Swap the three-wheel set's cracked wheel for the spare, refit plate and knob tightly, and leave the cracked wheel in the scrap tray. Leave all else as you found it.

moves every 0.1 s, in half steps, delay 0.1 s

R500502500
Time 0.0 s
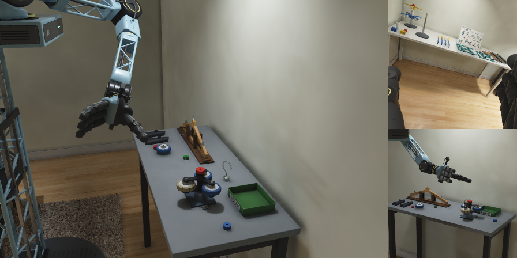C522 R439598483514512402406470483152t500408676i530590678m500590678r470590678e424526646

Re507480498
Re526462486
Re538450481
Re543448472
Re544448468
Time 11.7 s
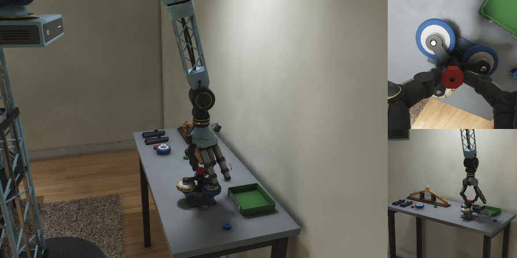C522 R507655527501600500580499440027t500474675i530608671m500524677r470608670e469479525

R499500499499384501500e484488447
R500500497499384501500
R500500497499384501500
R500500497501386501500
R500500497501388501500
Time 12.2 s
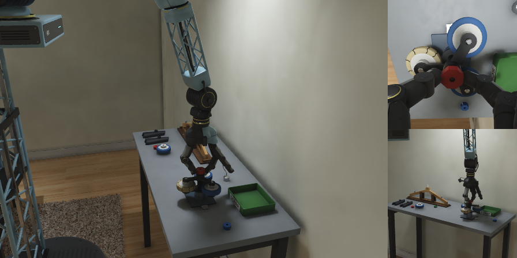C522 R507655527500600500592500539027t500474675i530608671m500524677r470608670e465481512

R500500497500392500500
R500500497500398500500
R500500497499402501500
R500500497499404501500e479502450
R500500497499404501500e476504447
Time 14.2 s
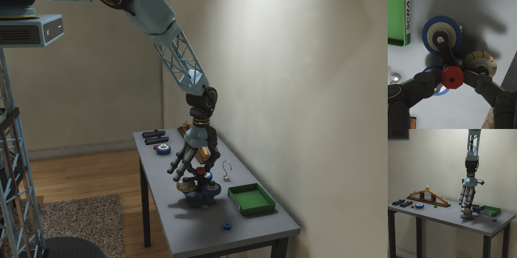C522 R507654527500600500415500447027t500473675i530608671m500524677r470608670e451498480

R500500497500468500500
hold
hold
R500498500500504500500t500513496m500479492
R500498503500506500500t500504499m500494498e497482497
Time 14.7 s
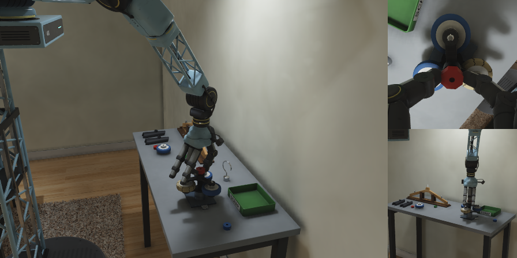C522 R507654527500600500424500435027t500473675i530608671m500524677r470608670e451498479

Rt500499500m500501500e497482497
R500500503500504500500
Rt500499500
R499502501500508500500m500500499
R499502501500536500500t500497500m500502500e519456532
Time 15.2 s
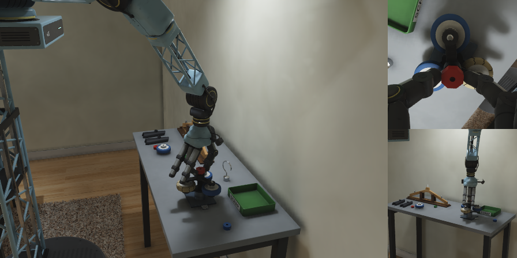C522 R507654527500600500422500438032t500471675i530608671m500526678r470608670e451498480

R499502501500568500500t500495500m500503500e539426570
R501500501500586500500e537430571
R500502500500590500500t500499500
R500500497500590500500
R500502497500590500500i500508494m500502500r500508494
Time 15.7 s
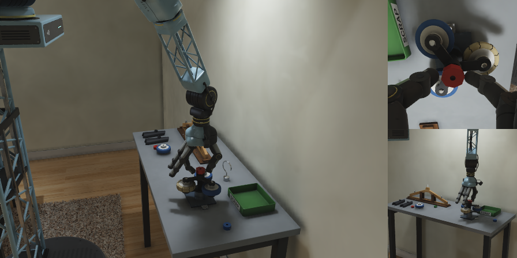C522 R507654527500600500400500504039t500467676i530608671m500529678r470608670e459488494

R500502503500592500500t500499500i500512491r500511492
R500502503500592500500i500513490r500508494e509464531
R499500499500594500500i500509492
R499502499500596500500i500506495r500505496
R500502500500600500500i500504496
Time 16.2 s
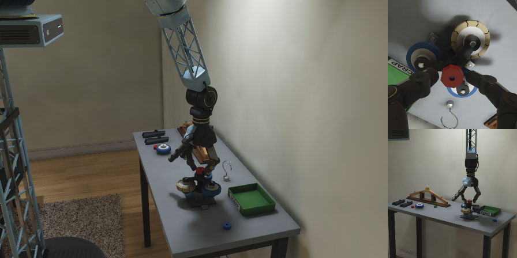C522 R507654527500600500436500577041t500467676i530620661m500531678r470616664e463483503

R501502501500602500500r500505496
R500502500500608500500r500505495
R499502499500612500500i500505496r500505495
R500502500500614500500
R500502500500616500500i500503497r500503497
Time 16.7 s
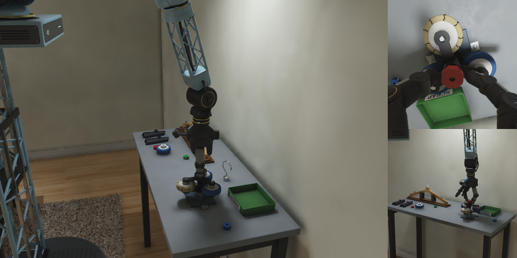C522 R507654527500600500527500596041t500467676i530624657m500531678r470620661e467479516

R500502500500616500500
R499502499500616500500r500503497
R500502500500614500500r500503497
R499502501500614500500r500503497
R499502501500614500500r500503497
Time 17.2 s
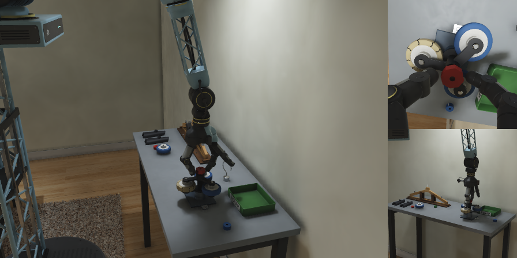C522 R507654527500600500597500525041t500467676i530625657m500531678r470617664e469478527

R500502500500616500500r500504496
R500502500500616500500
R500502500500614500500r500506495
R500502500500614500500
R501502501500616500500
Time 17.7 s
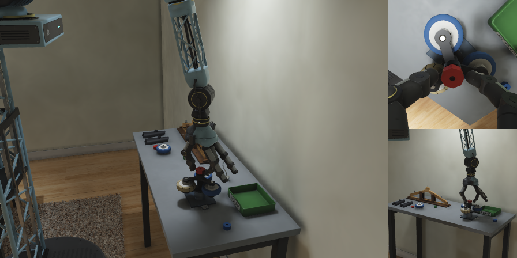C522 R507654527500600500571500430041t500467676i530625657m500531678r470617664e470478537

R500502500500616500500r500505496e500484538
R499504501499614499500r500505496
R500502500499614499500r500505496
R501502501500614500500r500504496
R500502500500616500500
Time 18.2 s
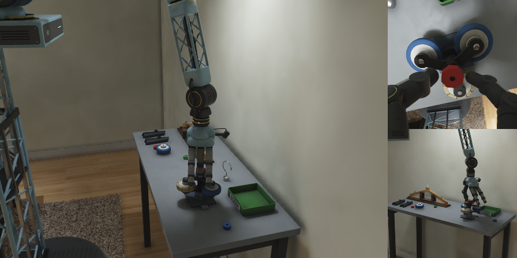C522 R507654527500600500476500403041t500467676i530625657m500531678r470623659e471479548

R500504500500616500500
R501502501500614500500
R501502501500610500500
R500502500500606500500
R499502499499604499500
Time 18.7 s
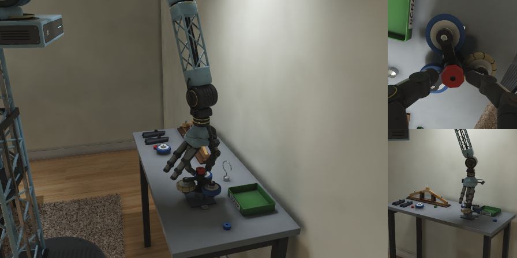C522 R507654527500600500405500469041t500467676i530625657m500531678r470624657e471483562

R501502499499586499500
R501502501500548500500
hold
hold
hold
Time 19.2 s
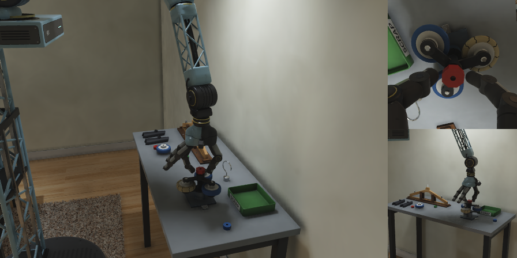C522 R507654527500600500400500509041t500467676i530625657m500531678r470624657e471485568

hold
R499502499500498500500t500502500m500498500
R499504499500496500500t500504500m500496500
Rt500504500
Rt500504500m500496500
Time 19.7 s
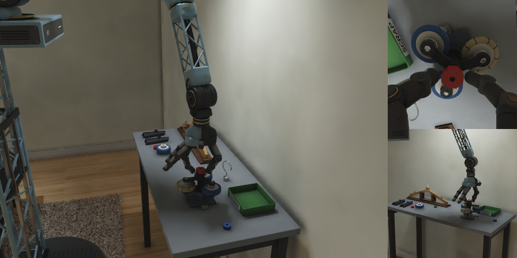C522 R507654527500600500400500507035t500469676i530625657m500528678r470624657e471485567

Rt500504500m500496500
R500502500500494500500t500504500m500496500
R500502500500460500500t500499500m500501500
R500502500500424500500t500507498i500497503m500488496r500497503
R500500500500400500500t500516495i500493506m500475491r500493506
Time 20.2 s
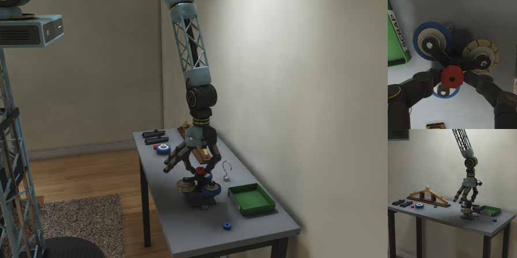C522 R507655527500600500402500480031t500472676i530625657m500526678r470624657e471483564

R499500499500392500500t500523491i500493506m500467485r500493506
R500500500500388500500i500492506m500468486r500492506
R500500500500386500500i500492506r500492506
R500498500500386500500t500521492i500492506m500469487r500492506
R500498500500386500500t500520493i500492505m500470488r500492505
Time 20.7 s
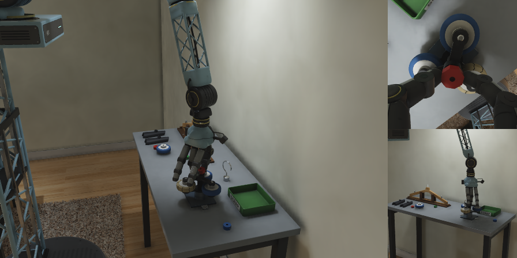C522 R506655527500600500463500407027t500473675i530612667m500524677r470612667e471480551

R500498500500384500500i500492505r500492505
R500498500500384500500t500519493i500492505m500471488r500492505
R500498500500386500500i500492505r500492505
R500498500501386501500t500518494i500493503m500472489
R500498500501384501500
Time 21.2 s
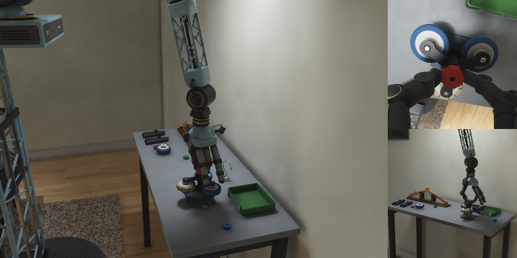C522 R506654527500600499561499421028t500474675i530600674m500524678r470600674e471478540

R500498500501384501500t500517494i500497501m500473489
R500498500500384500500i500496502
R500498500500386500500m500474490
R499498501500386500500t500516494
R499498501501386501500
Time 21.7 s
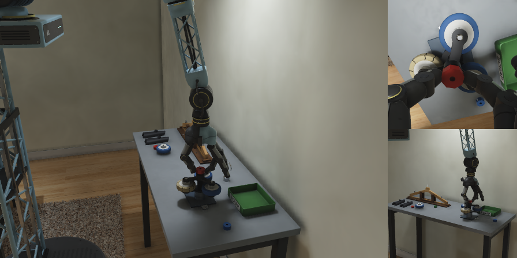C522 R507654527501600500599500512028t500474675i530595676m500524678r470599675e469478530

R499498501500384503500
R499498501499384501500m500475490
R499498501500384500500e484482450
R499496501500386500500
R499496501500386500500
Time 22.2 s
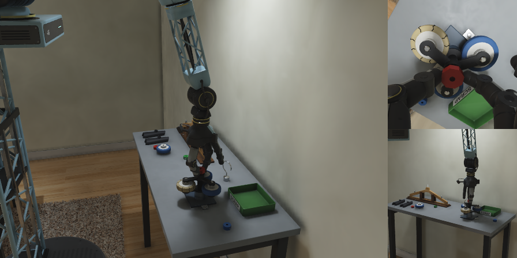C522 R507654527500600500540500591028t500473675i530594677m500524678r470599675e467479518

R499496501499384501500
R499496501499388501500
R497496500500392500500
R497496500500396500500
R497496500500400500500e477500443
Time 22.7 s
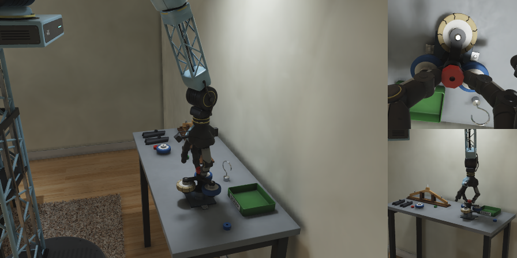C522 R507654528500600500446500584028t500473676i530594677m500524678r470599675e463482505

R499496499499404501500
R499496499500406500500
R499496499500406500500e476506447
R500496500500408500500
R500496500500410500500
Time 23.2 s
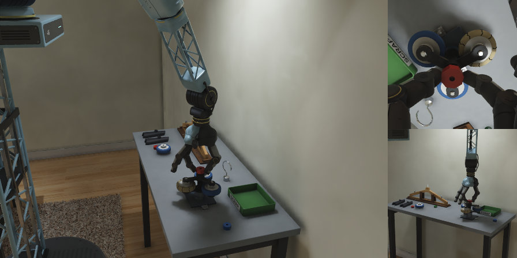C522 R507654528500600500401500514028t500473676i530594677m500524678r470599675e458488493

R500496500500412500500e476506455
R499496501500414500500e461524430
R499496499500414500500e451538418
R500496500501424499500m500476491e464522444
R500496500500456500500
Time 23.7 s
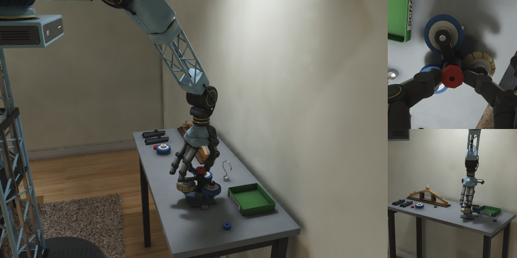C522 R507654528500600500418500443028t500473676i530594677m500524678r470599675e451498479

R500496500500484500500
hold
Rt500515495m500477491
Rt500510497m500484495
R500500500500504500500t500502499m500496499
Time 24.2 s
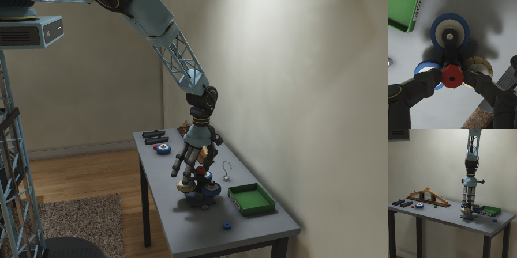C522 R507654528500600500422500437028t500473676i530594677m500524678r470599675e451498479

R500502500t500499500m500501500
hold
hold
R497502500t500499500m500500499
R497502500500512500500t500496500m500503500
R497502500500546500500t500494500i500513494m500506500r500511494e522448538
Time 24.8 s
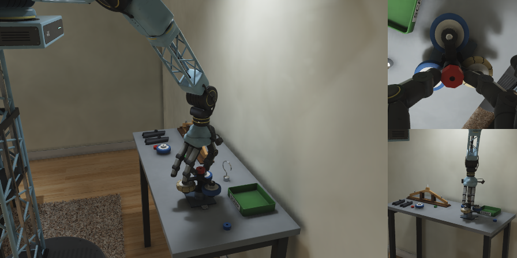C522 R506654528500600500420500440034t500470676i530594677m500527678r470599675e451498479

R499504501500576500500t500494500i500517491m500505500r500518489e546414585
R503500503500592497500t500497500i500517490r500517488e554408609
R501502501499596499500t500499500i500513491r500510492e536430587
R501498499500598500500t500501500i500512491r500509492
R500500497500600500500i500510492r500508493
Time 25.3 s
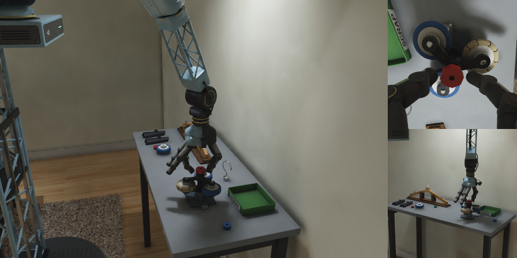C522 R506654528500600500401500514043t500465676i530618663m500532678r470615665e461484500

R500502500500602500500i500507494
R500502503500602500500r500507494
R500502500500604500500r500507494
R499502499500608500500r500507494
R500502500500610500500
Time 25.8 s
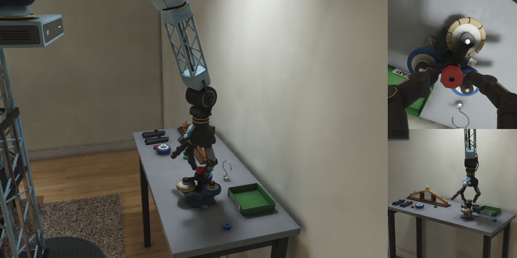C522 R506654527500600500452500588043t500466676i530624657m500532678r470621660e465480512

R501502501500610500500
R500502500500612500500
R500502500500612500500
R499502501500610500500
R500502500500610500500
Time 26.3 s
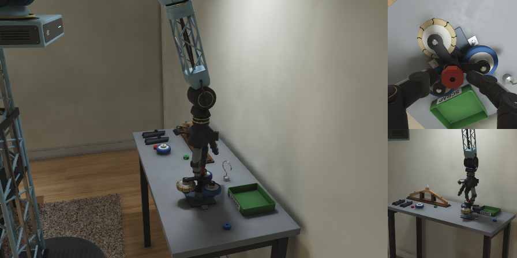C522 R507654527500600500548500588043t500466676i530624657m500532678r470625657e468478524

R500502500500610500500
R500502500500610500500
R499502501500606500500
R499502501500596500500
R500502500500584500500
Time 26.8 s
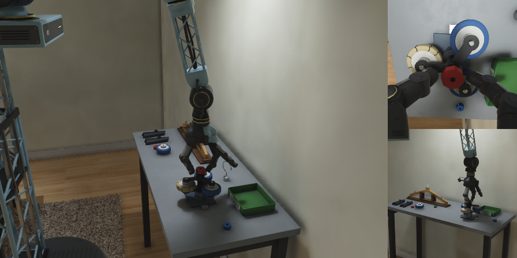C522 R506654527500600500599500511043t500466676i530624657m500532678r470625657e470477533

R500502500500584500500
R501502499500596500500
R500502500500606500500
R500502500500610500500
R499502501500610500500
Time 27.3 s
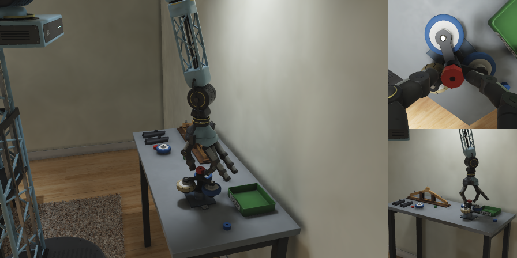C522 R506654527500600500572500431043t500466676i530624657m500532678r470625657e471478541

R500502500499610499500
R500502500499610499500
R500502500500610500500
R500502500500610500500
R503502500500610500500
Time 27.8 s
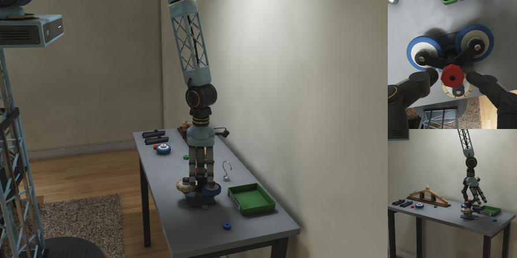C522 R506654527500600500481500402043t500466676i530624657m500532678r470625657e471480553

R501502501500610500500
R500502500500608500500
R500504500500604500500
R500504500499600501500
R500502500499598501500
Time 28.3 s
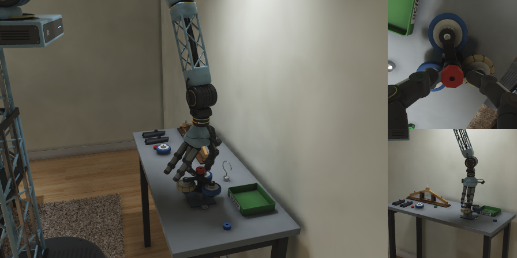C522 R506654527500600501409500458043t500466676i530624657m500532678r470625657e471484566

R500502500499594499500
R500502497499592499500
R499502499500570500500
R501502499500534500500
hold
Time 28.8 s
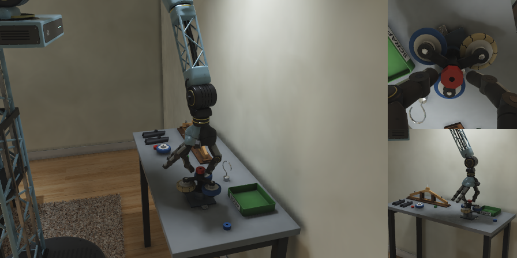C522 R506654527500600500403500523043t500466676i530624657m500532678r470625657e470487574

R500502500
hold
Rt500504500m500496500
R500502500500496500500t500505500m500495500
Rt500505500m500495500
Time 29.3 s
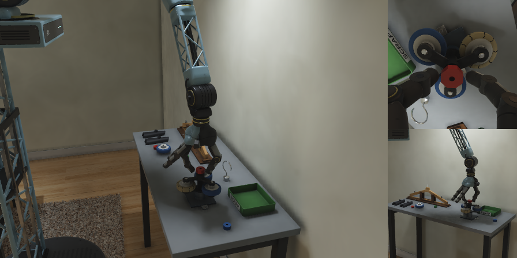C522 R506654527500600500402500522037t500469676i530624657m500529678r470625657e470487574

Rt500505500m500495500
Rt500505500m500495500
Rt500502499m500497499
R500502500500476500500t500510496i500497502m500484494r500497502
R500502500499442501500t500518493i500494505m500473489r500493506
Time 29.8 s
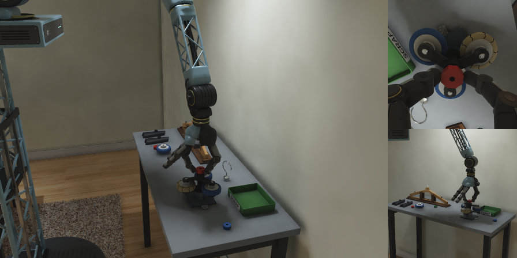C522 R506654527500600500401500516029t500472676i530623658m500524678r470624658e470487573

R500500500500416500500t500519493i500493506m500472488r500493506
R500500500500406500500t500520493i500492506m500472488r500492506
R500500500500404500500t500519493i500492506r500492506
R500498500500402500500i500492506r500492506
R500498500500400500500i500492505m500472489r500492505
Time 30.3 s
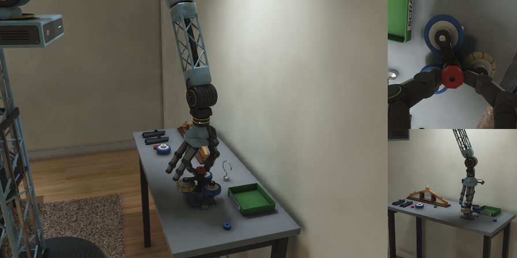C522 R507654527500600499421500439027t500474675i530612667m500524677r470612667e471483563

R500498500501396501500i500492505r500492505
R500498500501392501500
R500498500500390500500t500518494i500494503m500473489r500494503
R499498501500388500500
R499498501501388501500t500517494i500495502m500474489r500495502
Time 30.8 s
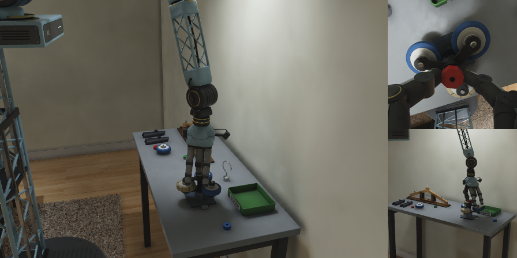C522 R507654527500600499505499400027t500474675i530601673m500524678r470601673e471479551

R500498500501390501500i500495502r500495502
R500498500503390500500t500516495i500495502m500475490r500495502
R499498501501390499500i500496502r500496502
R499498501500390500500
R499498501501388501500t500515495m500476491
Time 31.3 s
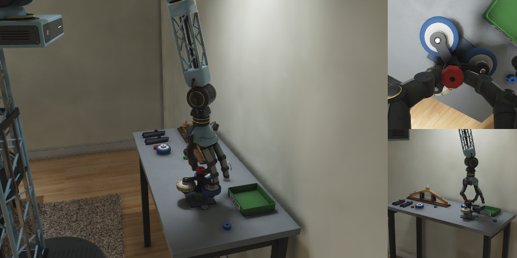C522 R507654527500600499586499449027t500474676i530595676m500524678r470595676e470477539

R500498500501388501500m500476491
R500498500501390501500t500514495m500477491
R499498501500390500500m500478491
R499498501500390500500t500513495m500478492
R499498501500390500500
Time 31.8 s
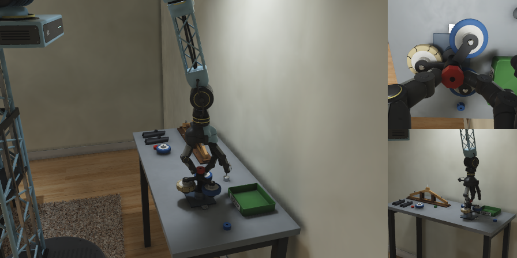C522 R507654527500600500589500545028t500474676i530595676m500524678r470595676e469477529

R499498501500390500500
R499498501500388500500
R497498500499388501500
R497498500500390503500e488486461
R497498500500390503500
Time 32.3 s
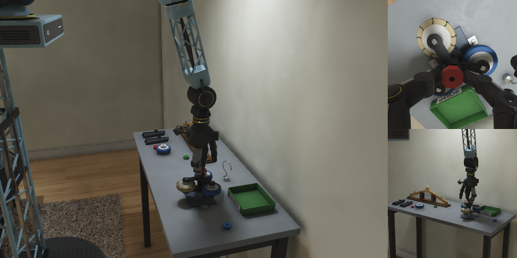C522 R507654528500600500511500599028t500473676i530595676m500524678r470595676e467478519

R497498500500390500500
R499498499500390500500
R499498499500390500500
R500498500500392500500
R500496500500396500500
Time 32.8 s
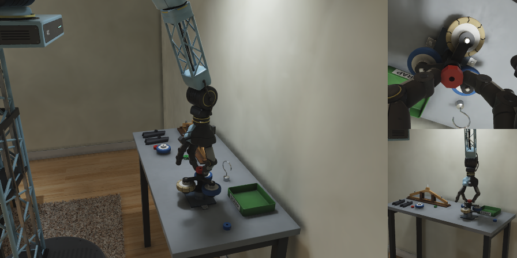C522 R507654528500600500423500564028t500473676i530595676m500524678r470595676e464481507

R500496500500402500500
R500498500500404500500
R500496500500406500500
R499498501500406500500e473508441
R499498501501408501500e458526414
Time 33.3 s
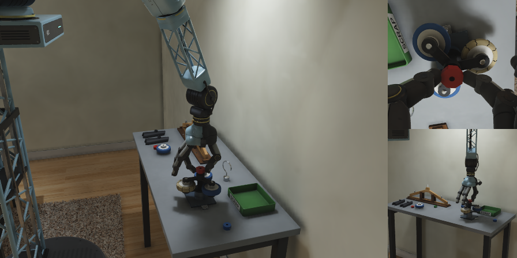C522 R506654528500600499401499483028t500473676i530595676m500524678r470595676e459486495

R499498501501408501500e443552391
R500498500501428499500e448546410
R500496500501462499500m500480492
hold
hold
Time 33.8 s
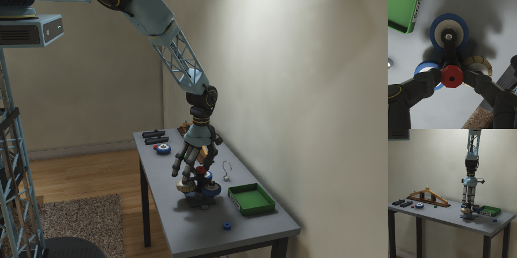C522 R507653528499600500422499438028t500473676i530595676m500524678r470594676e451497480

hold
R499500501500504500500t500507498m500489497
R500502503t500501500m500500501
Rt500499500m500501500
R500502500501502499500
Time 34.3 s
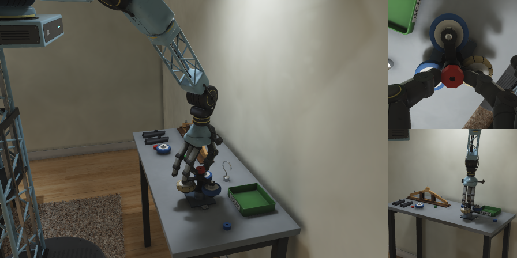C522 R507653528499600500421499439031t500472676i530595676m500526679r470594676e452497480

Rt500499500m500500499
R499502499500506500500t500499500
R499502501500536500500t500495500i500502499m500505500r500502499e521452536
R499504501500570500500t500493500i500515492m500506500r500516492e542420578
R501502501499590499500t500494500i500517491m500505500r500517491e544420588
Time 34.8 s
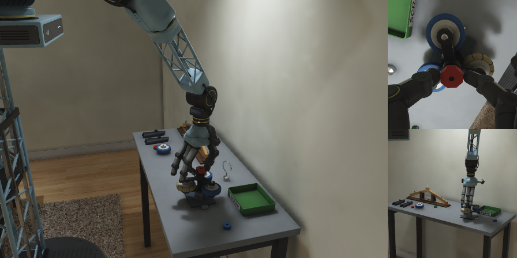C522 R506654528500600500408500461039t500468676i530599674m500530678r470599674e456491487

R501500501500592500500t500498500i500519488m500502500r500516490
R500500497500592500500i500515489r500512491
R500500494500594500500t500501500i500512490r500512490
R501502501500596500500i500508494r500510492
R500504503500598500500i500505496
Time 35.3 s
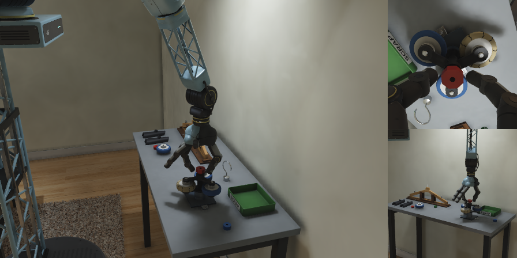C522 R507653528500600500409500542043t500465676i530623659m500532678r470622659e461484500

R500502500499598501500
R499500499500602500500
R500502500500606500500
R499502501500608500500
R500502500500610500500
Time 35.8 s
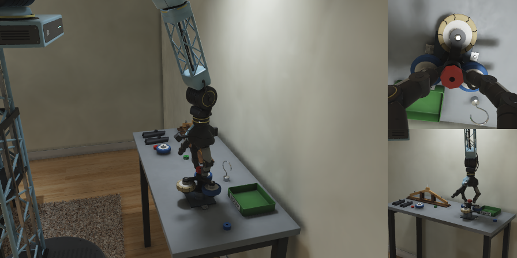C522 R507654528500600500480500598043t500466676i530625657m500532678r470625657e465480512

R500500500500610500500
R500502500500610500500
R500502500500608500500
R499502501500608500500
R500502500500610500500
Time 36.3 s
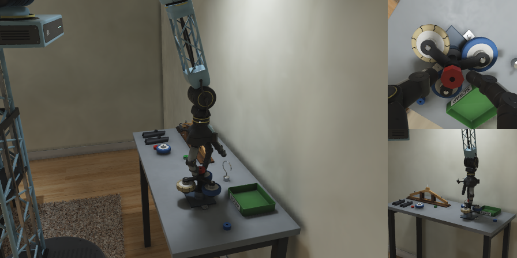C522 R507653527500600500570500571043t500466676i530625657m500532678r470625657e468477524

R500502500500610500500
R500502500500608500500
R500502500500608500500
R500502500500610500500
R500502500500610500500
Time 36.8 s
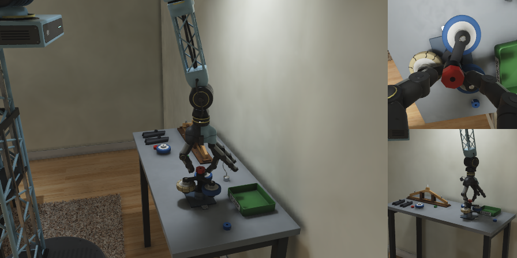C522 R507654527500600500598500480043t500466676i530625657m500532678r470625657e470477534

R500502500500608500500
R499502501500606500500
R500502500500578500500
R500502500500536500500
hold
